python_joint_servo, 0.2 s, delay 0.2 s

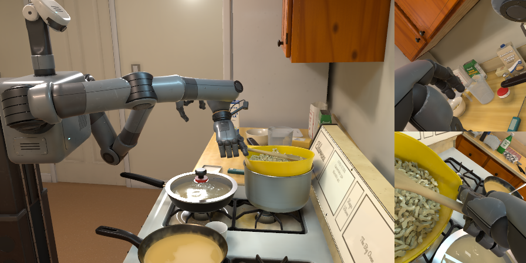R joints 100 6 -99 33 -92 99 -44, 634 35 1088, 15 6 -99, 0 -100 -6, 0, tips 57 100 78, 25 48 64, 6 46 60, -14 45 58. L joints 11 14 -19 139 -35 -99 38, 492 264 1204, 41 24 -88, -74 -46 -48, 65, tips 17 -6 124, 27 -87 124, 6 -88 125, -13 -40 67. Torso joints 770. Base. Camera 568 -1065 1507, -5 96 -28, 100 4 -3
right.servo_j([1.752, 0.106, -1.721, 0.583, -1.614, 1.729, -0.760])
right.gripper.move(0.000)
right.move_thumb(0.057, 0.100, 0.078)
right.move_index(0.025, 0.048, 0.064)
right.move_middle(0.006, 0.046, 0.060)
right.move_ring(-0.014, 0.045, 0.058)
left.servo_j([0.192, 0.248, -0.336, 2.429, -0.607, -1.736, 0.668])
left.gripper.move(0.065)
left.move_thumb(0.017, -0.006, 0.124)
left.move_index(0.027, -0.087, 0.124)
left.move_middle(0.006, -0.088, 0.125)
left.move_ring(-0.013, -0.040, 0.067)
torso.move(0.770)
base.move(0.000, 0.000, 0.000)

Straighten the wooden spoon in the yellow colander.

right.servo_j([1.753, 0.107, -1.721, 0.586, -1.614, 1.728, -0.758])
right.move_index(0.025, 0.048, 0.062)
right.move_middle(0.006, 0.048, 0.058)
right.move_ring(-0.014, 0.045, 0.056)
left.move_index(0.028, -0.087, 0.125)
left.move_middle(0.006, -0.087, 0.125)
